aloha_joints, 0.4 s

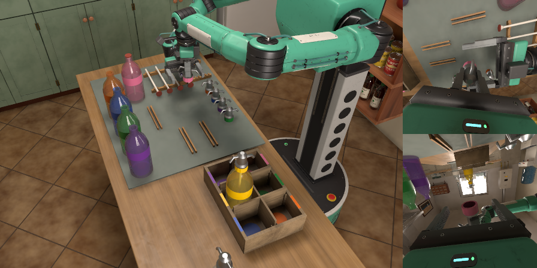R joints 45 52 -63 103 -22 40 82, 553 -99 183, 8 100 1, -100 8 -1, 104. L joints 100 5 -99 86 -80 83 57, 552 -96 212, 0 0 -100, -39 -92 0, 27. Torso joints 700. Base. Camera 979 984 1055, -28 -64 -71, -91 42 -2
[1.740, 0.084, -1.721, 1.507, -1.396, 1.449, 0.998, 0.24, 0.782, 0.907, -1.099, 1.792, -0.380, 0.703, 1.426, 0.95, 0.700, 0.000, 0.000, 0.000]

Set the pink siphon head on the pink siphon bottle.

[1.759, 0.101, -1.707, 1.519, -1.380, 1.467, 1.002, 0.15, 0.740, 1.013, -1.029, 1.779, -0.330, 0.821, 1.349, 0.95, 0.700, 0.000, 0.000, 0.000]
